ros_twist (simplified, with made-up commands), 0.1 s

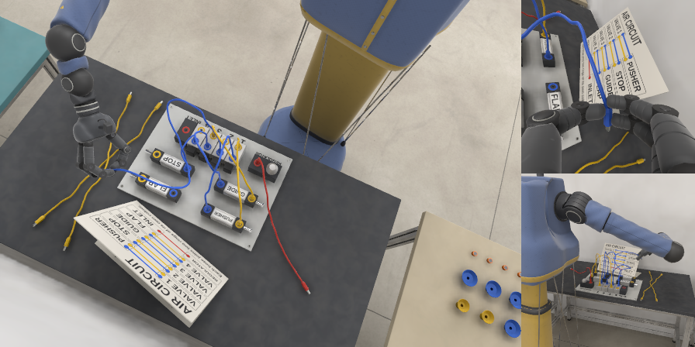R 862 -351 237, 48 61 -64, 87 -24 42, 3, tips 0 -15 157, 15 6 161, -15 15 160. Base. Camera 951 110 1251, -32 -10 -94, -56 82 10

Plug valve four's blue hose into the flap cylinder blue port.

twist: {linear: {x: -0.041, y: 0.090, z: 0.036}, angular: {x: 0.62, y: 0.21, z: 0.31}}
gripper: {position: 0.000}
thumb: {thumb_x: 0.000, thumb_y: 0.000, thumb_z: 0.000}
index: {index_x: 0.000, index_y: 0.000, index_z: 0.000}
middle: {middle_x: 0.000, middle_y: 0.000, middle_z: 0.000}
cmd_vel: {linear: {x: 0.000, y: 0.000}, angular: {z: 0.00}}
